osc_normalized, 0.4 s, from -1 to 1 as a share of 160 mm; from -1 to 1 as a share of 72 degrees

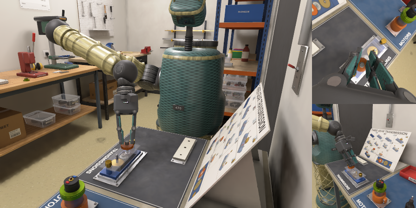R 656 -49 91, 44 23 -87, 47 -88 0, 21. Camera 1208 270 429, -88 -35 -32, -37 93 1

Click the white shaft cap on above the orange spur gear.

[0.006, -0.004, 0.087, 0.000, 0.000, 0.000, 0.62]
